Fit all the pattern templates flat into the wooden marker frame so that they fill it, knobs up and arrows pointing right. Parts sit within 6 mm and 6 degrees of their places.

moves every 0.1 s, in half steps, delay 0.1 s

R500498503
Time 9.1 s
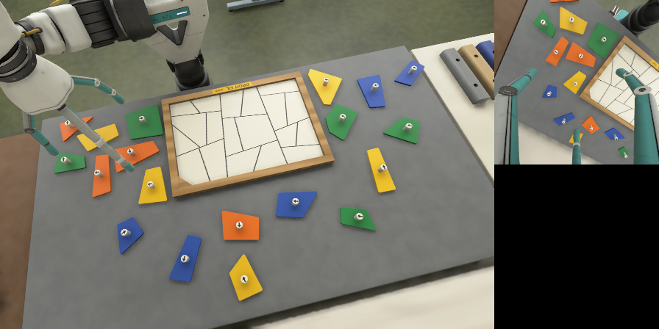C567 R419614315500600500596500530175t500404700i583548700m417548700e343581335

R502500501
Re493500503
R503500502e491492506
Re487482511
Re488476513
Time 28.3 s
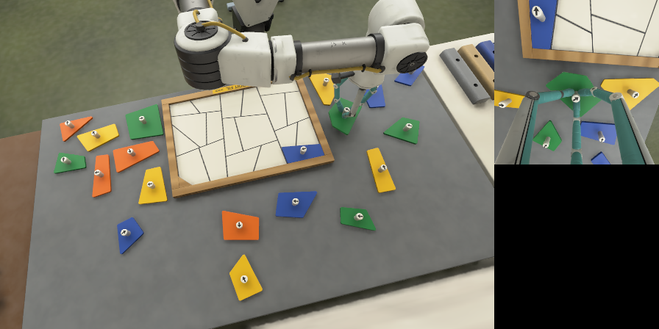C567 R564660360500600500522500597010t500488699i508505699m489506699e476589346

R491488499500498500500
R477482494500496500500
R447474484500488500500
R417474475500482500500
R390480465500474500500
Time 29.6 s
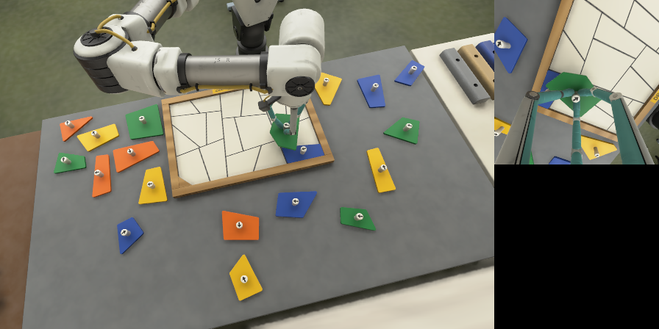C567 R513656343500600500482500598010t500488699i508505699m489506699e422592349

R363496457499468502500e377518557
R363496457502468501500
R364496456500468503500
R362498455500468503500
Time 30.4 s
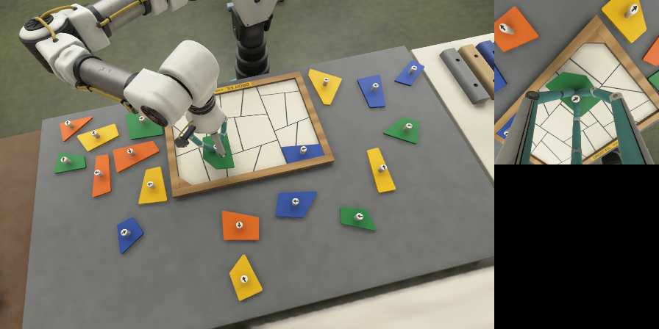C567 R466656327500600500448500585010t500488699i508504699m489506699e388600371

R419514476499482502500
R453524486499488502500
R480530493
R496526499
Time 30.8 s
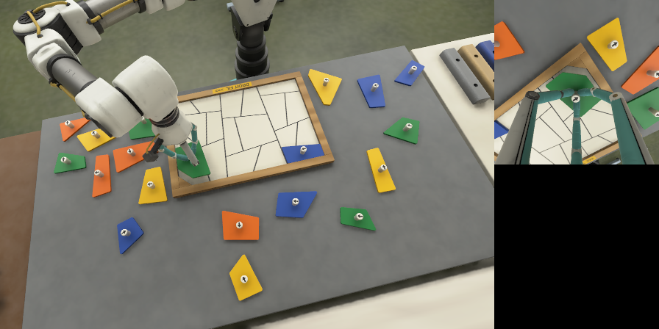C567 R452659323500600500439500579010t500488699i508504699m489506699e383602376

R502518501
hold
hold
hold
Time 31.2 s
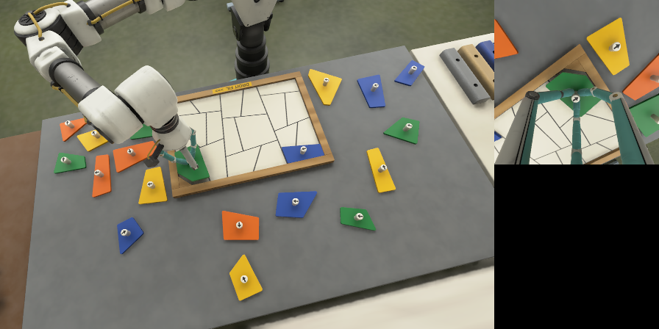C567 R452662323500600500439500579010t500488699i508504699m489506699e382603377

hold
Ri494497498m507494497
hold
hold
hold
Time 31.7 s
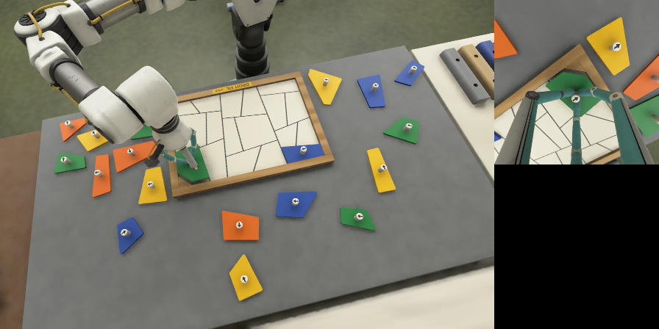C567 R452662323500600500439500579010t500488699i508505699m489506699e382603377

R502502501501504498500
R500508500502506497500
R500512500
R500512500
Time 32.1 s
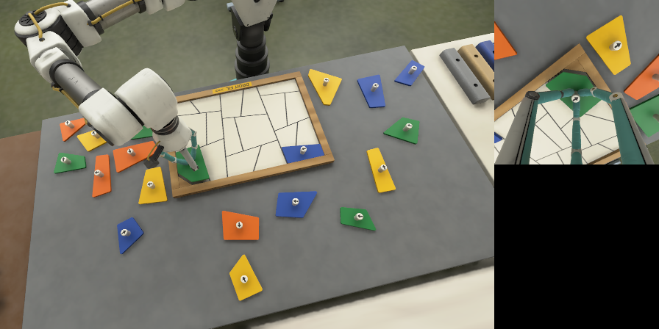C567 R452664323501600501441500580010t500488699i508505699m489506699e382603377

R502510501
R502510501
R500506500
R498502496
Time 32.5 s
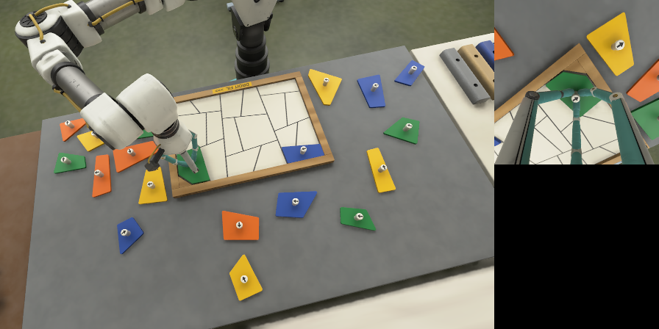C567 R452666322501600501441500581010t500488699i508505699m489506699e382604377

Ri495496498m507495497
R498498496t500504499i496497499m505496498
R500498500t500501500i499499500m502499500
R500500500t500499500i500501500m499500500
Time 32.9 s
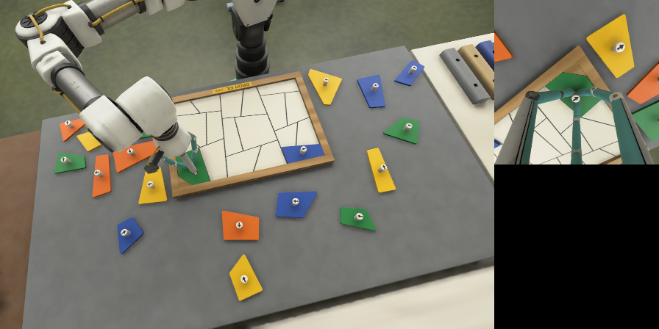C567 R452666321501600501441500581011t500488699i508505699m489506699e382604377

Rt500498500i501501500m499500500
Rt500498500i502501500m498500500
Rt500497500i503501500m498500500
Rt500494500i507503500m495502500
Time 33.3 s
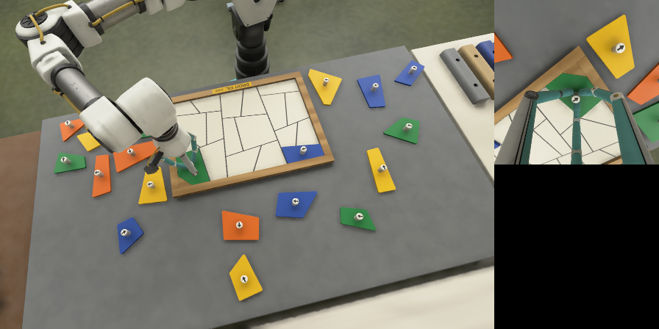C567 R452667321501600501441500581016t500485699i510506699m486507700e382604377

Ri507504500m495503500
Rm497503500
R502492504i503502500
R502476504t500499500
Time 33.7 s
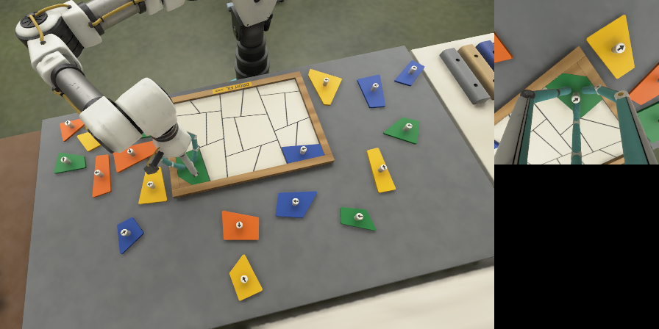C567 R452667321501600501441500581028t500480699i517510699m482510700e382604377

R499460504e501486498
R492448504
R478448504
R448462507
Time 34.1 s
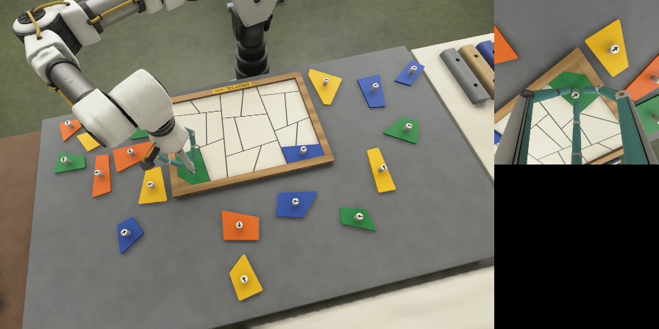C567 R450660321501600501441500581029t500479699i518510699m482510700e382602377

R415478508
R384492510
R367496510
R359498511500500503500
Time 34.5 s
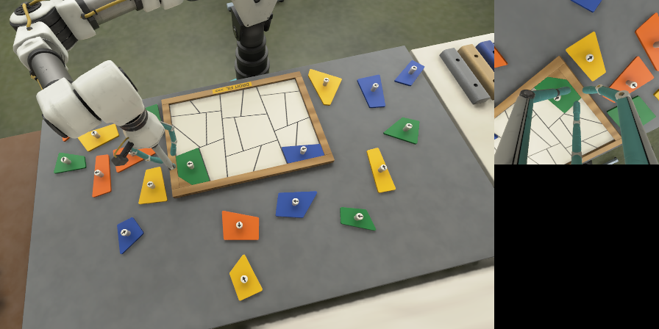C567 R433657322502600501441501581029t500479699i518510699m482510700e375604387

R355498513
R355498513
R355496513
R356496512
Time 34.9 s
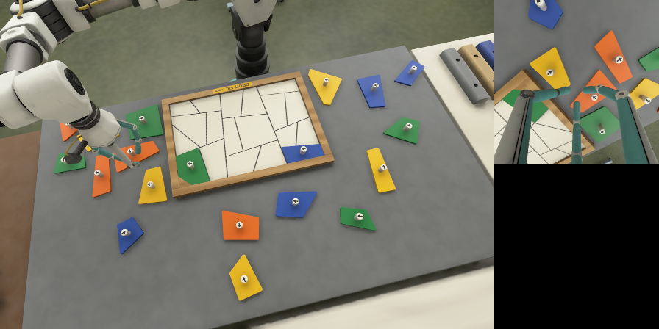C567 R408657324501600501441500580029t500479699i518510699m482510700e368607400

R356496512e476516557
R355498513499500502500e482516549
R355498513e487516542
R356500512
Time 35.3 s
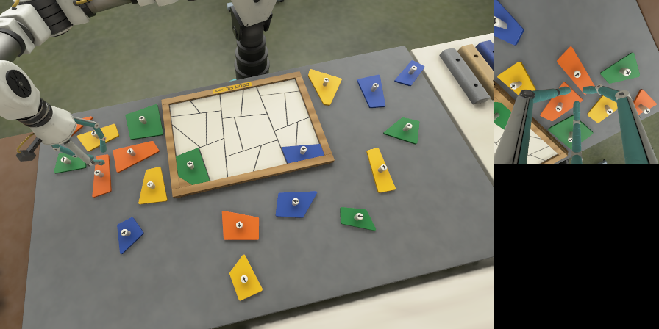C567 R383657326501600501441500581029t500479699i518510699m482511700e364610410

R363502512
R381510510
R406518511498502503500
R441520507
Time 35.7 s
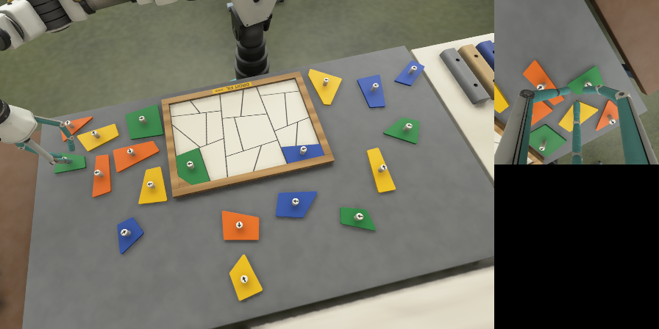C567 R362659327501600501441500581029t500479699i518510699m482511700e363610414

R470516503
hold
hold
hold
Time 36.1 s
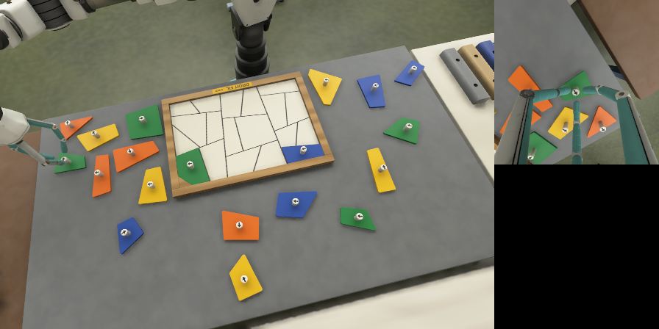C567 R357662327500600500441500581029t500479699i518510699m482511700e363610415

R502500504
R500514503
R502528501e500508500
R502536501e500510500
R503534502t500502500i498499500m503498500
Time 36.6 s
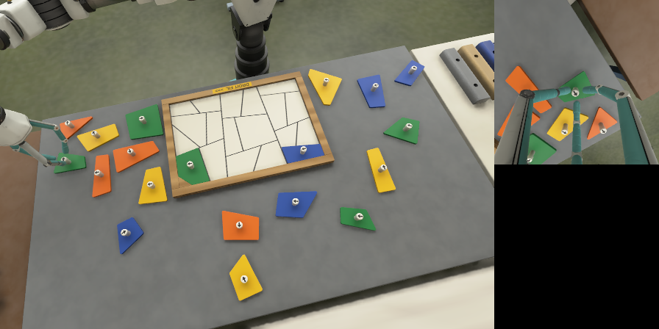C567 R357665327500600500441500581029t500479699i518510699m482511700e363611415

R502522504t500507500i493496500m505497500
R502510504t500510500i496498500
R502502501t500504500i496498500m505497500
R502498501i499500500m501499500
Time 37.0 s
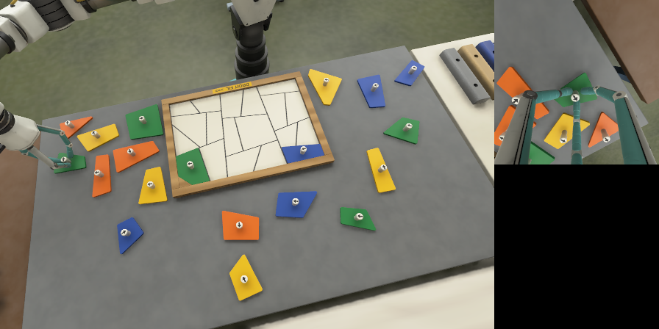C567 R358669327500600500441500581016t500487699i513508699m487508700e363612416

R502492501t500503499i493496498m506496498
R503486502t500506498i491495497m508495497
R502472504
R502460504
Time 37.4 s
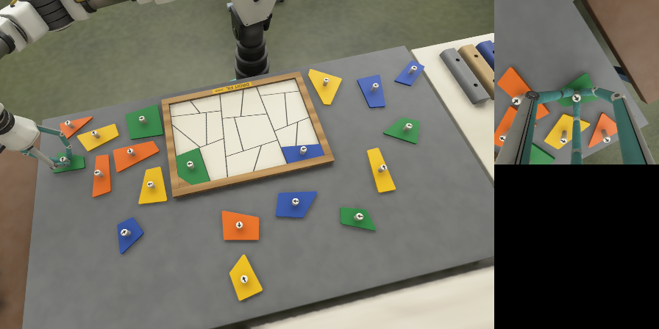C567 R358668327500600500441500581010t500488699i510506699m490506699e363612416

R500454503t500505499i494496498
R502456501
R502466504502500501500
R502476504
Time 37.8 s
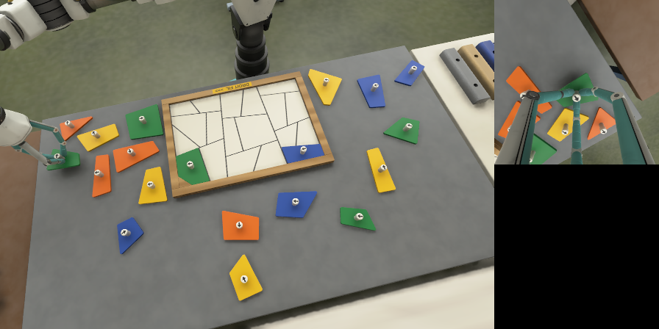C567 R358661327500600500441500581010t500488699i510506699m490506699e363611415

hold
hold
R502496501
hold
hold
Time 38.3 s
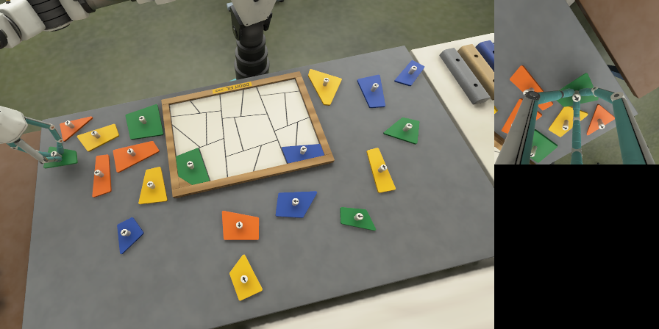C567 R358660327500600500441500581010t500488699i510506699m490506699e363610414

R512490504500496500500
R527482507500492500500
R563476511499484502500e501506496
R595476515500476500500
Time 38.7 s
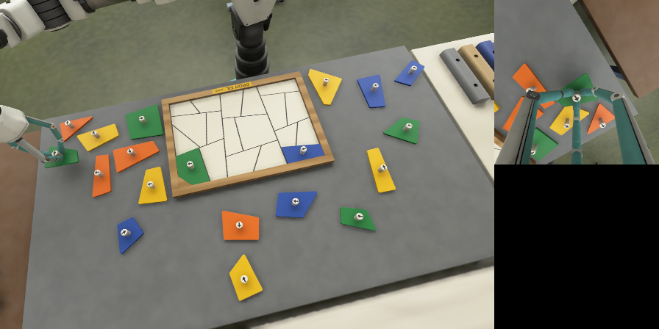C567 R361658328499600500438499579010t500488699i510506699m490506699e363610414

R626482520500468500500
R645488521501462498500
R653494524500460500500
R657496525501458498500e506496475
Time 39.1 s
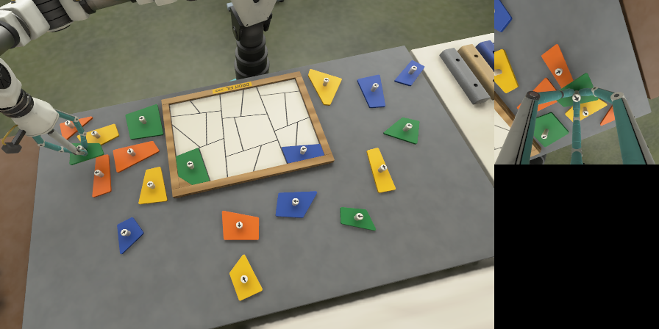C567 R384656331499600500423499564010t500488699i510506699m490506699e363610413

R658498523501458498500e510498463
R658498523500458497500
R657498522500460497500
R656498524501460498500
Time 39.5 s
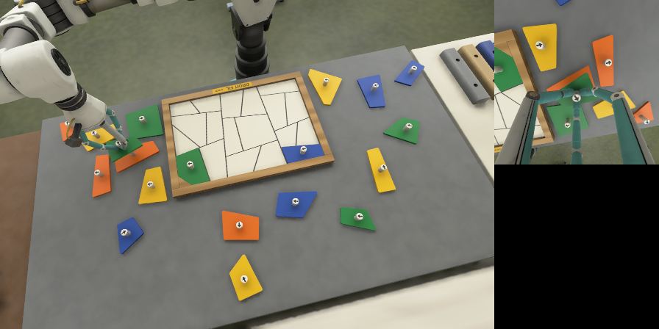C567 R411656334499600499410499544010t500488699i510506699m490506699e365609406

R656498524501460498500
R656498524501460498500
R656496524501460498500
R656496524501460498500
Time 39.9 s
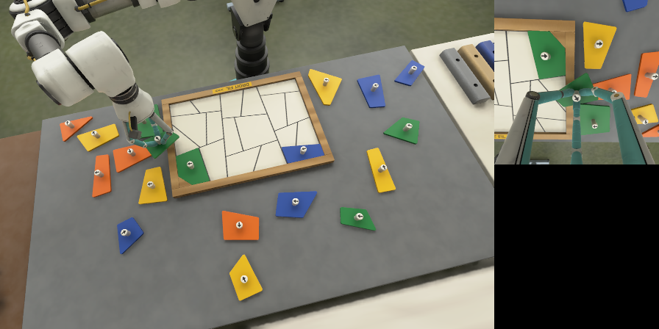C567 R437656338499600500402499521010t500488699i510506699m490506699e372605392

R656498524501458498500e563474403
R656498524501458498500e573472402
R656498524500458497500e581470405
R656498524500460497500e594472405
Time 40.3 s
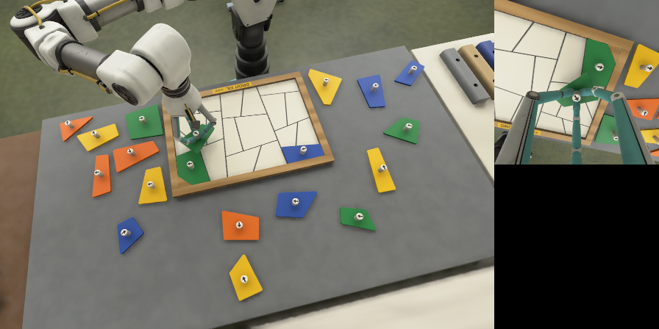C567 R464656341499600500400499496010t500488699i510506699m490506699e385600374

R656498524500460497500e604474408
R656498524501460498500e615478410
R656496524501460498500e621478418
R656496524501460498500
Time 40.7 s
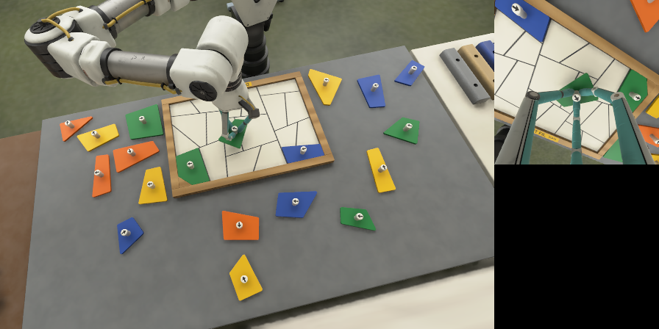C567 R490656344499600500404499473010t500488699i510506699m490505699e405595358

R656498524498460499500
R656498524498458499500
R651498523498460499500
R644500523500462497500e633492466
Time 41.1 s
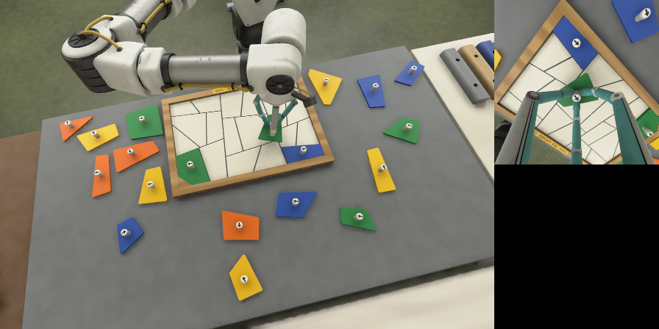C567 R517656348499600500413499451010t500488699i510506699m490505699e430593347

R621508521500468497500
R593516515500476497500
R553526509498486499500
R525530506
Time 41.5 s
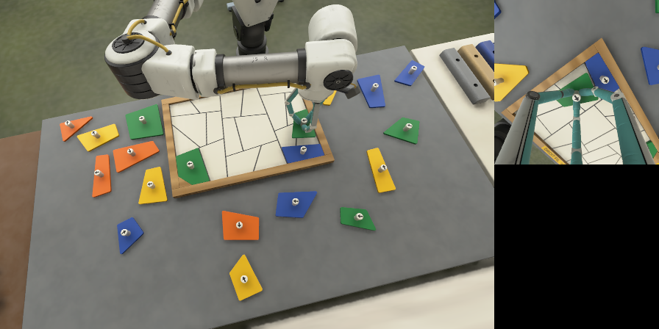C567 R535659350499600500422499437010t500488699i510506699m490505699e447592343

R508526503
R500518503500498497500
hold
R500502503t500505498i494495497m506498498
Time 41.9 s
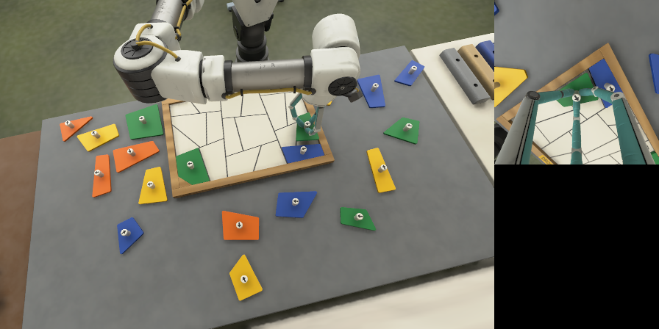C567 R535663350500600500423500436010t500488699i510506699m490505699e447595343

hold
hold
R501500498
R502502494500502500500
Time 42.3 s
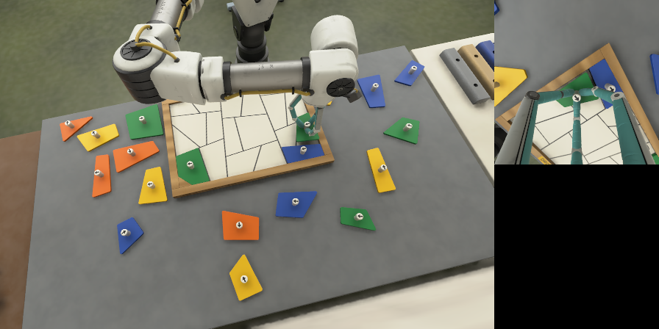C567 R535663350500600500423500436010t500489699i510506699m491506699e447595343

R502504494
R501506498
R500506503
R500508503
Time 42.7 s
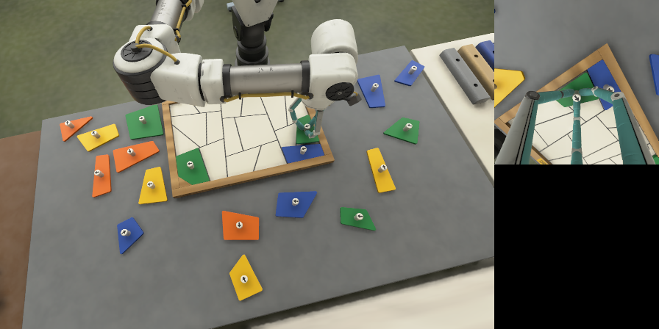C567 R536664349500600500422500437010t500489699i510506699m491506699e447595343

R500510503
R502510501
R504506501m505496498
R508502499
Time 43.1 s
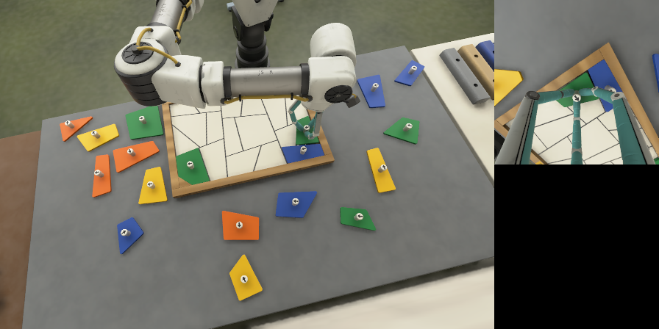C567 R536666349500600500422500437010t500489699i510506699m491506699e447596343

R510500497
Rt500504499i495497499m504498499
R504500501t500501500i498499500m502499500
Rt500499500i501500500m500501500
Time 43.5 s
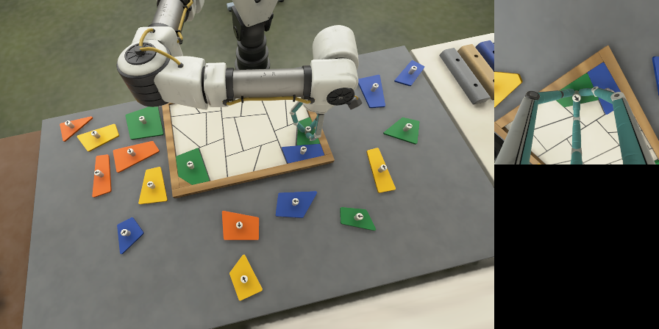C567 R537667348500600500422500437011t500488699i510507699m490506700e448597343

Rt500499500i502500500m499501500
R502500501t500498500i502501500m499501500
Rt500497500i502501500m498501500
Rt500494500i505503500m494503500
Rt500494500i505503500m493504499
Rm493504499
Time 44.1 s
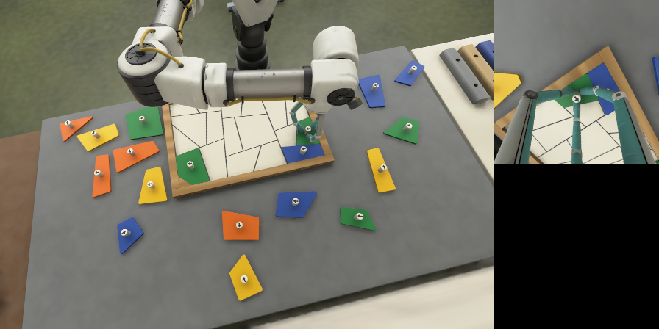C567 R537667348500600500422500437021t500483699i514509699m486509699e448597343

Ri502501500m496502500
R500488503t500499501m500500501
R500470503
R504454501i501500500
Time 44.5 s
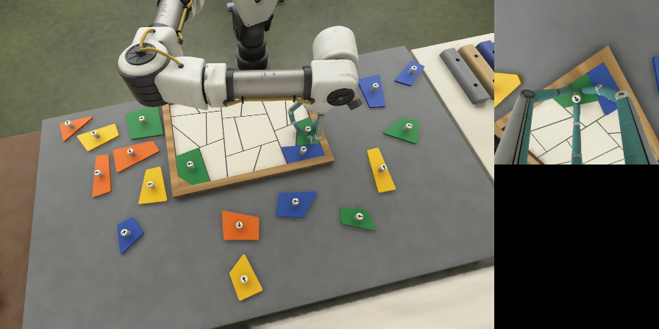C567 R537666348500600500422500437029t500480699i517510699m481511699e448596343

R512444497500504500500
R532452486500512500500
R560470469500524500500
R587488452500536500500e583488501
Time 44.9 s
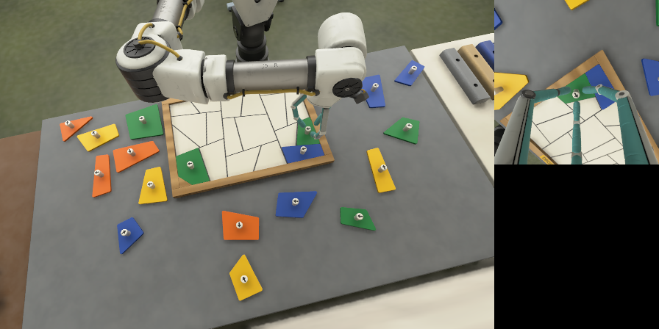C567 R540658346501600500420500440029t500479700i518510699m482511700e453593343

R610498437500544500500
R622498430500550500500
R629498428497552500500
R629500428497552500500
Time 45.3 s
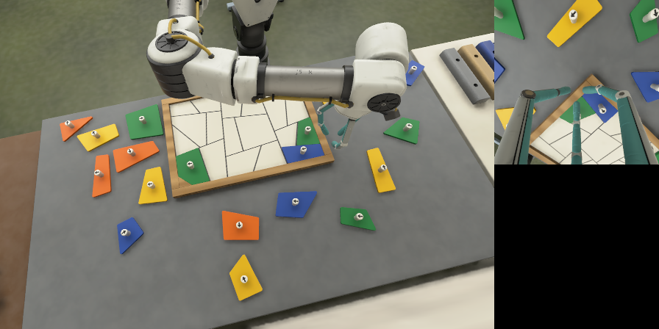C567 R558658336500600501407500462029t500479700i518510699m482511700e473591345

R629502428497552500500
R617508434497548500500
R598516443496542499500
R571522460496530499500
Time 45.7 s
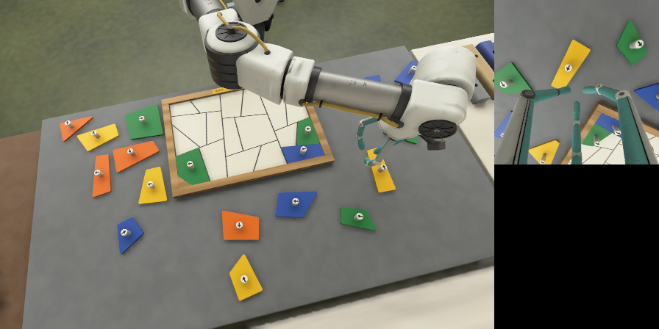C567 R579659323499600501400499491029t500479700i518510699m482511700e498593352

R542520476497518498500
R517514490
R504506498
hold
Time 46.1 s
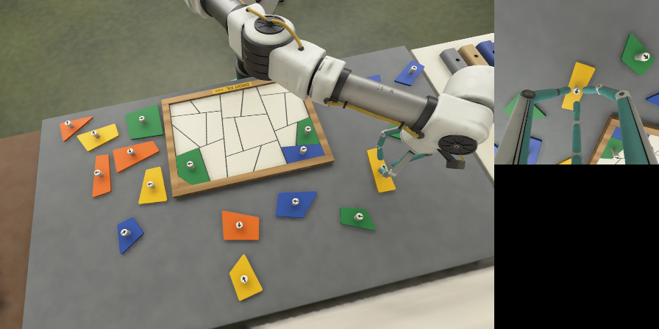C567 R586662319499600501400499502029t500479700i518510699m482511700e505595356

R500498503
hold
hold
R499514504
R499528504
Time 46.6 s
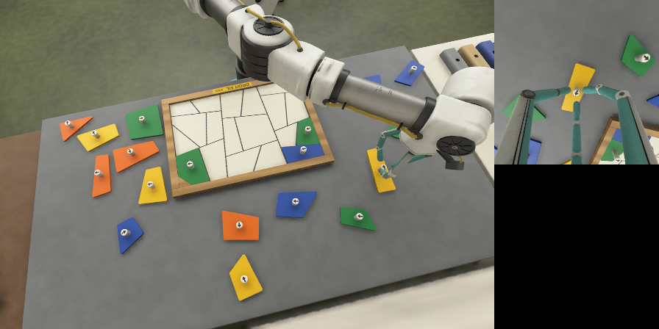C567 R586662318500600500400500502029t500479700i518510699m482511700e505595356

R499538504
R500532503t500504500i498499501m503498500
R502520504t500506500i493496501m505497500
R501510506t500506500i496498500
